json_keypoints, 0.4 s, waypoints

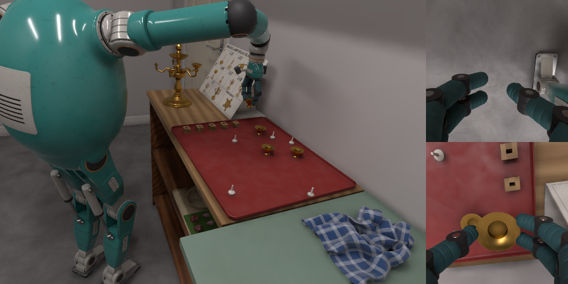R 376 -528 959, 1 0 -100, 72 70 1, 39, tips 0 -28 146, 12 28 147, -12 28 147. L 131 330 428, 1 0 -100, 0 -100 0, 20, tips 0 19 146, 12 -18 147, -12 -18 147. Base. Camera -640 -818 1314, 81 35 -48, 43 -90 8
{"right": {"points": [374.0, -528.3, 1078.8, 354.7, -548.9, 958.5, 396.9, -507.7, 959.1], "thumb": [0.0, -28.4, 145.6], "index": [11.5, 27.7, 146.7], "middle": [-11.5, 27.6, 146.6]}, "left": {"points": [130.1, 329.1, 548.1, 131.5, 309.6, 428.1, 131.4, 349.5, 428.2], "thumb": [0.0, 19.3, 145.5], "index": [11.5, -17.7, 146.8], "middle": [-11.5, -17.7, 146.8]}, "base": [0.0, 0.0, 0.000]}

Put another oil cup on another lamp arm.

{"right": {"points": [448.1, -390.5, 1127.9, 434.8, -404.9, 1007.4, 466.9, -374.1, 1008.4], "thumb": [0.0, -21.1, 143.8], "index": [11.5, 22.4, 145.1], "middle": [-11.5, 21.3, 144.9]}, "left": {"points": [130.1, 329.2, 548.1, 131.5, 309.5, 428.1, 131.4, 349.8, 428.2], "thumb": [0.0, 19.3, 145.2], "index": [11.5, -17.9, 146.8], "middle": [-11.5, -17.9, 146.8]}, "base": [0.1, -0.1, 0.000]}
